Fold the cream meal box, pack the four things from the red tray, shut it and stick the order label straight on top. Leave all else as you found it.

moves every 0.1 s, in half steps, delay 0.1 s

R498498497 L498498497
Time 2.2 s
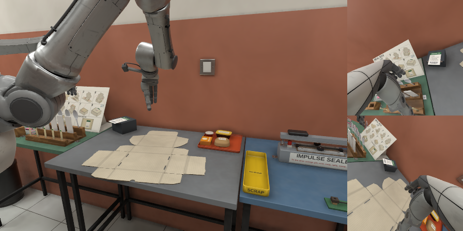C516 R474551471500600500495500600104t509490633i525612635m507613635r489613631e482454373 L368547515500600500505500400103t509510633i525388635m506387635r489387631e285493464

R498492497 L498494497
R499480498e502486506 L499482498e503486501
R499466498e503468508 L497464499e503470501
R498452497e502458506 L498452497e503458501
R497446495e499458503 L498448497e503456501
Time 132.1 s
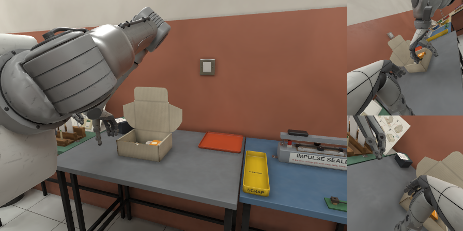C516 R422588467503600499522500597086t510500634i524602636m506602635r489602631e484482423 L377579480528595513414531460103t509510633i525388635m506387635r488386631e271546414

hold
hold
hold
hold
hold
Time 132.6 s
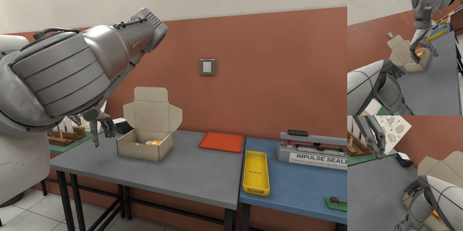C516 R421588466502600499523501597086t510500634i524602636m506602635r489602631e481482421 L376580479527595512414530460103t509510633i525388635m506387635r488386631e269546412

hold
hold
hold
hold
R553484501509506518500t500502500i500499500m500498500r500499500 L517492511491492489500t501496501i500501500m500502500r500503500
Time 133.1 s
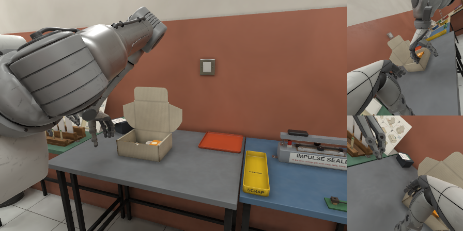C516 R420588466503600499522500597086t510500634i524602636m506602635r489602631e481482421 L375579479528595513414530460103t509510633i525388635m506387635r488386631e268546412

R607470506519512536500t501505500i500496500m500495500r500495500 L533486524478482478500t501492501i500505500m500506500r500506500
R636470506523516545500t501508500i500492500m500492500r500492500e688538418 L545482528475478476500t502490500i500508500m500509500r500509500
R636470506521516546500t502510500i500490500m500490500r500490500 L543484529476478475500t502489500i500509500m500510500r500510500
R626470505520514544500t502511500i500490500m500489500r500490500 L536484529476478475500t502490500i500509500m500510500r500510500
R623470507523514545500t502511500i500490500m500489500r500489500e641564373 L533484528476480475500t502490500i500510500m500511500r500510500
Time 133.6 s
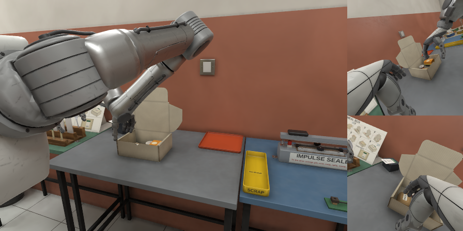C516 R445581469474596515533494594070t512508634i524594636m506594635r489594631e518489405 L384576485543590502427536442086t511498634i525397635m506396635r489396631e275555416

R627470507523516545500t502511500i500489500m500489500r500489500e618570367 L533486528476480475500t502489500i500510500m500511500r500511500
R629472506523516545500t502510500i500489500m500489500r500489500e605598354 L538486528476478475500t502489500i500511500m500511500r500511500
R629476506523516545500t501509500i500489500m500495500r500495500e581624350 L539486527477478477500t502490500i500511500m500511500r500511500e528536510
R629476506523516545500t500502500i500495500m500495500r500495500e555634358 L538486528477478477500t501491500i500511500m500511500r500511500e554556510
R629472506524516544500t500502500i500497500m500497500r500496500e529636370 L538486528476478475500t501491500i500511500m500511500r500511500
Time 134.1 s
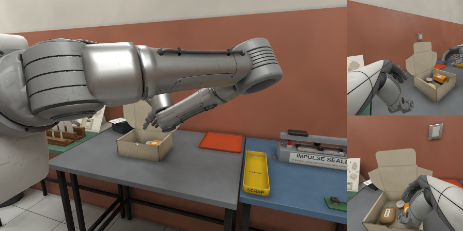C516 R476573472443573537549494587037t514524634i524577636m506577635r489578631e549511369 L394572493564577492449534421052t513482634i525413635m506413635r489413631e285566419

R628474509524516544500t500502500m500497500e507632392 L537490526476478475500t500500501i500503500m500503500r500505500
R624476516523516542500t500503500i500496500m500500499e490620423 L537488526476478475500t500494499i500504499m500501499r500504500
R614480527521514539500t500499500i500499500m500499500e478606457 L537488526476478475500t500502500i500501500m500501500r500500501
R592486552515512526500t499500500e475572509 L537490526477478477500t500498500i500504500m500504500r500503500
R565492569508508516500t500506499i500497499m500498500 L536490529476478475500t500498501r500502500
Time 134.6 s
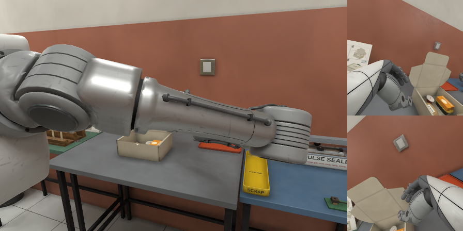C516 R508565478427539557561499579031t515527634i524572636m506574635r489574631e551541344 L405568501581557491474523406035t515474634i525423635m506422634r489423631e303581420

R533494550t500501500i500501500m500500501 L537488531478478474500t500496500i500501500m501500500
R509496518t500500501m500501500 L538490532477480477500t501483496i499508498m500504499
Rt500498501 L540486538481482479500t500499500i500501501m500502501
L539488548483484482500t500493499i500503500m500502500
R499498498 L533494557491490489500t499508502i501497501m500499501
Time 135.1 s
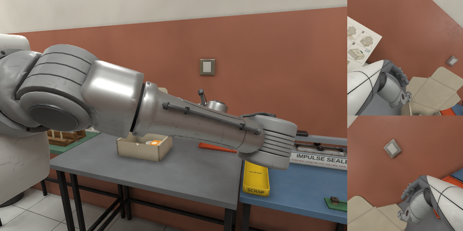C516 R518564488426531560563500577031t515527634i524574636m506574635r489574631e548544351 L417565511593536497495505400020t516465632i524429634m506427635r489425631e324591421

Rm500499500 L525498556497494495500
L512498536
hold
L496496498
hold
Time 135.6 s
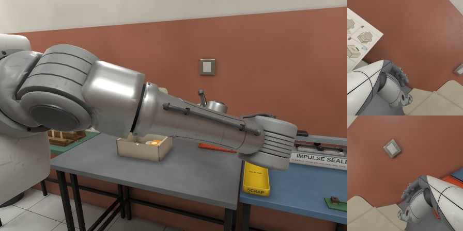C516 R518564488427531560564500577030t515527634i524574636m506573635r489574631e548545351 L423564522595531500500500400029t515472634i525427635m506426635r489425631e334589427

hold
hold
R496498501 L497500499
L497500499
hold
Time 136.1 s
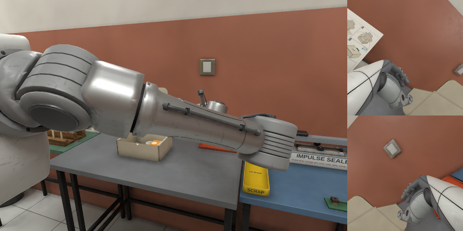C516 R518564488427531560564500577030t515527634i524574636m506573635r489574631e548545351 L423564522595531501501500400030t515472634i525427635m506426635r489425631e334589427

R497498499 L497498499
hold
hold
R484502508 L515504497
R472508519 L532508498
R468512524 L539512498
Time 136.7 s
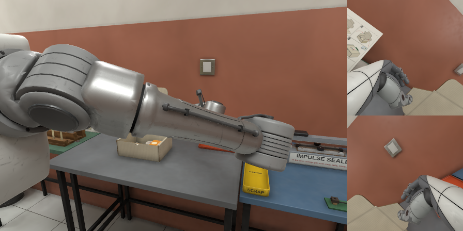C516 R515564490427531560564500577030t515527634i524574636m506573635r489574631e548546352 L425565522595531501501500400030t515472634i525427635m506426635r489425631e335589427

R468512524 L538512499
R467510522 L539510498
R470508520 L535510498
R480506513 L519506497
L505500497
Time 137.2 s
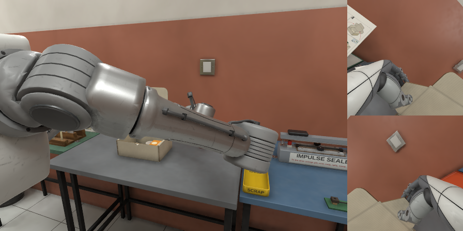C516 R507568496427531560564501577030t515527634i524574636m506573635r489574631e543551359 L435568522595531501501500400030t515472634i525427635m506426635r489425631e344590427

R496496498
hold
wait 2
Rt501505500i500496500m500497500r500496500 Lt501495500i500503500m500504500r500503500
Rt501506500i500494500m500495500r500495500 Lt501494500i500505500m500505500r500505500
Rt501506500i500494500r500495500 Lt501494500i500505500m500506500
